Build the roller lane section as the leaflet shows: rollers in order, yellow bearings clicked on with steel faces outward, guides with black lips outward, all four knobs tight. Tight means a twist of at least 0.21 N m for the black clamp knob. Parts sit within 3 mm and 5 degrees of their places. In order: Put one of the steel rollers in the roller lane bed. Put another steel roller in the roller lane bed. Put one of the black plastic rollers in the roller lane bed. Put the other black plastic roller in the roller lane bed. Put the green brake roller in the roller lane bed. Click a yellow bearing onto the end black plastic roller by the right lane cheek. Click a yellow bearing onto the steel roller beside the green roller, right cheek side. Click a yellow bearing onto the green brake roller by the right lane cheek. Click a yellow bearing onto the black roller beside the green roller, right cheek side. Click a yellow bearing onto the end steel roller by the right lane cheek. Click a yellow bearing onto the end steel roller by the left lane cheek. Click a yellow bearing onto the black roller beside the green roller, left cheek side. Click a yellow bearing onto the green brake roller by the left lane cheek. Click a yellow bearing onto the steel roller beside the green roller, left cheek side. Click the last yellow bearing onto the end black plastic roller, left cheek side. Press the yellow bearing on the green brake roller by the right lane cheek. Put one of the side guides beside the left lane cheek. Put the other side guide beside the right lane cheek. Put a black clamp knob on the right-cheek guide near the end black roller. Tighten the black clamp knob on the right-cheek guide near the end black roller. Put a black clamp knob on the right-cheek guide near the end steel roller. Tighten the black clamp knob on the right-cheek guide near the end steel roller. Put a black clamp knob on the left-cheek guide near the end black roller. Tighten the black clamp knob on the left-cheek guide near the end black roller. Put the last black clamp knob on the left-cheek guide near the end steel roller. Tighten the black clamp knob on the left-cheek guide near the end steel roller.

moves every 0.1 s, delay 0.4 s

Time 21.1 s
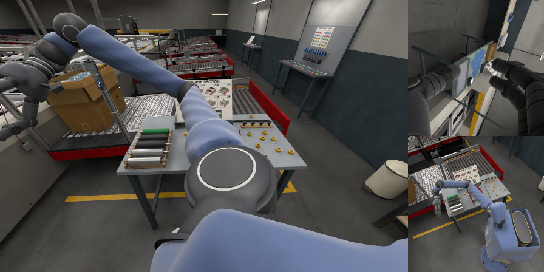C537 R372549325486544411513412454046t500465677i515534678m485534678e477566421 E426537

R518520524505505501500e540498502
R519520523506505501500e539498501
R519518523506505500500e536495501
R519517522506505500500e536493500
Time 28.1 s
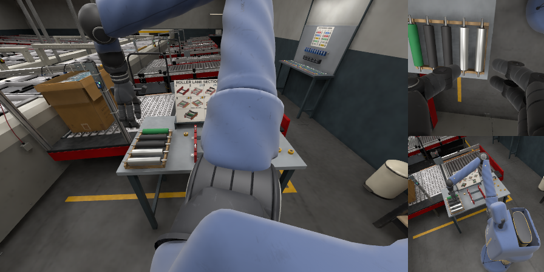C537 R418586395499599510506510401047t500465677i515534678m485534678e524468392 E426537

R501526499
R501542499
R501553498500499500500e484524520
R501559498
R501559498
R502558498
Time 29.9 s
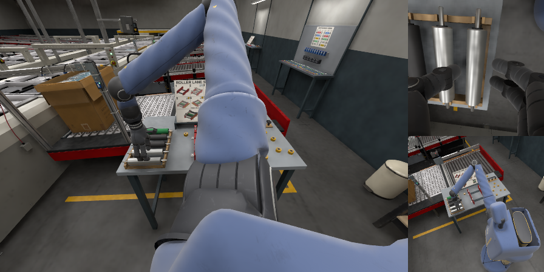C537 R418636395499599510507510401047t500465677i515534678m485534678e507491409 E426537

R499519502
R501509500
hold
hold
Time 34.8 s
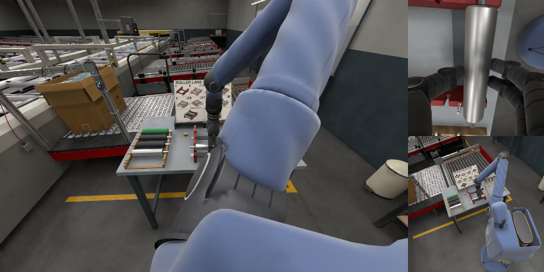C537 R506636410500600500506500400033t500473675i515529678m485528678e570468373 E426537

hold
hold
R500499500
hold
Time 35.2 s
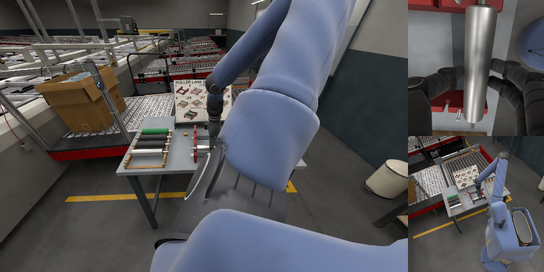C537 R508638410500600500506500400033t500473675i515529678m485528678e570468374 E426537

R500499499
hold
hold
hold
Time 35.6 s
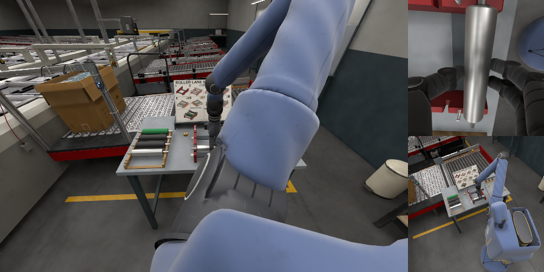C537 R508638410501600501506501400033t500473675i515529678m485528678e570469374 E426537

R499498499
R499501499500499501500
R499503499
R500503499
R500503499
R500503499
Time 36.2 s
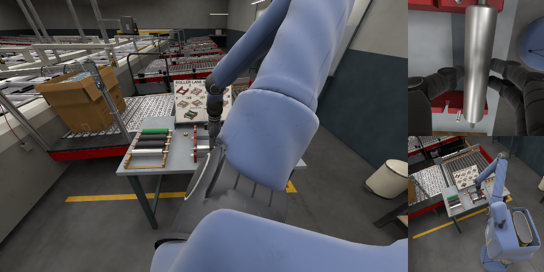C537 R507639410501600501506501400033t500473675i515529678m485528678e570469375 E426537

R500503499
R500503499
R500503499
R500503499
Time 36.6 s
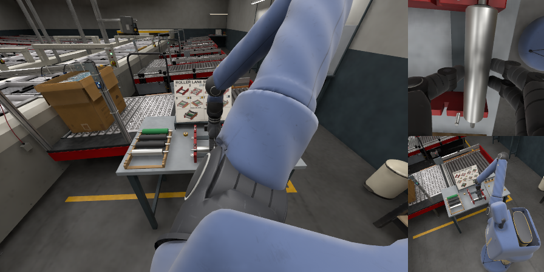C537 R507641410500600500507500400033t500473675i515529678m485528678e570471376 E426537

R500504499
R500504499500500500500
R500503499
R500503499
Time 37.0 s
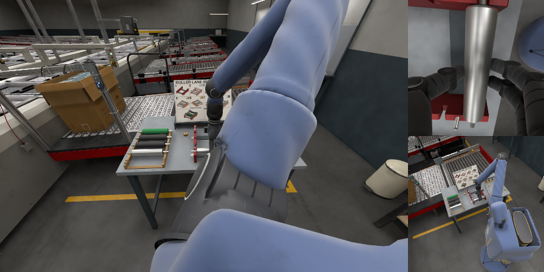C537 R507643410500600500507500400033t500473675i515529678m485528678e570472378 E426537

R500503499t500525491i500475491
R500502499
hold
hold
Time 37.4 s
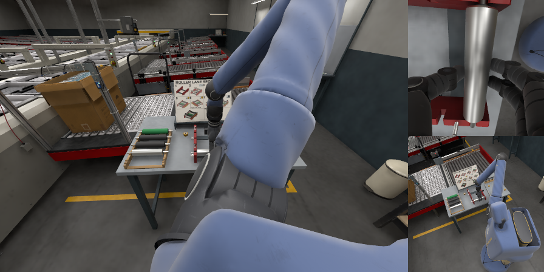C537 R507646410500600500507500400033t500473675i515529678m485529678e569474380 E426537

R500498499
hold
hold
hold
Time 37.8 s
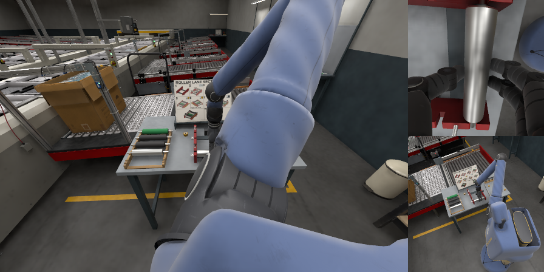C537 R507647410500600500507500400033t500473675i515529678m485528678e569475381 E426537

R500499499t500521493i500480494m500481494
Rt500508498i500492498m500493498
Rt500499500i500501500m500501500
R500500500t500498500i500502500m500502500
Rt500497500i500503500m500503500
Rt500497500i500503500m500503500
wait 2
Rt500499500
Rt500498500
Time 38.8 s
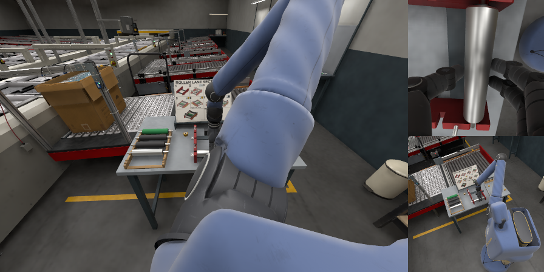C537 R507648410500600500507500400039t500470676i515531678m485531678e569475381 E426537

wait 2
R500487499
R497474499t500498500m500501500
R486461499
R473458500
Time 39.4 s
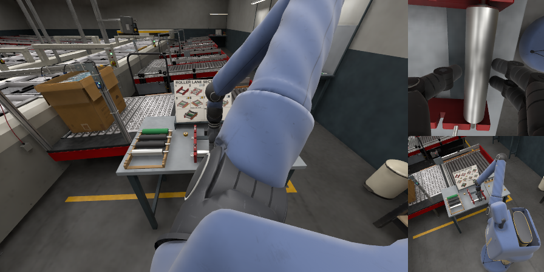C537 R507648410500600500507500400044t500466676i515533678m485533678e569475381 E426537

R457468502
R444482503500500500500
R437493504500501500500
R436498504e464518536
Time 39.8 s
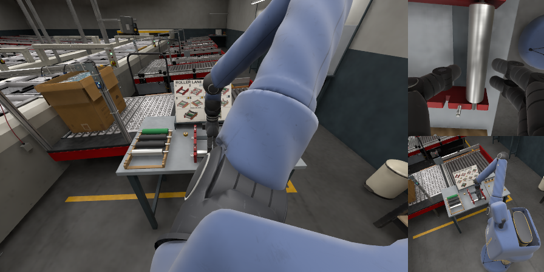C537 R503636410500600501507501400046t500464676i515533678m485534678e569469376 E426537

R436499502501500500500e461519535
R437499502e461521534
R440498501501500501500e462522531
R442498502e461521527
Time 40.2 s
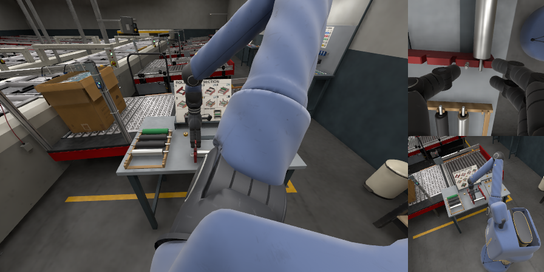C537 R480629412500600501506501400047t500464676i515533678m485534678e560470382 E426537

R446499502501500501500e461519523
R450500502e466523523
R454499502e470524521
R457500501501500501500e475530522
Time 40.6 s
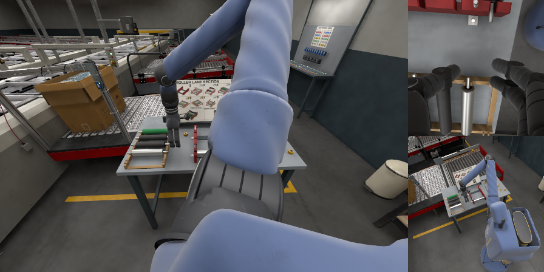C537 R453629413500600502507502400047t500464676i515533678m485534678e543477395 E426537

R459501501e478541525
R464505501501501501500e480540523
R473511501e478526515
R482511500
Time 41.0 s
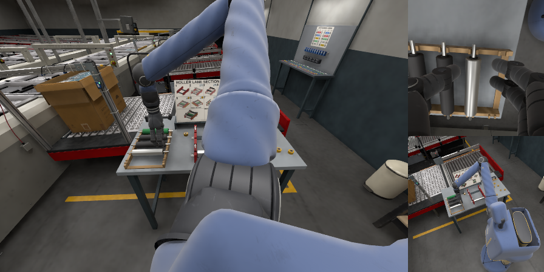C537 R432629414501600502507502400047t500464676i515533678m485534678e527485404 E426537

R492505498
hold
hold
hold
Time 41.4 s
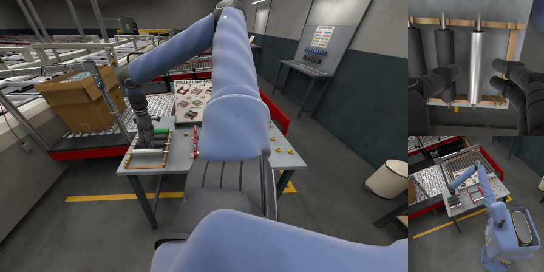C537 R417633414500600503506503400047t500464676i515533678m485534678e517498412 E426537

hold
R495509500
R490519500500499500500
R488528500
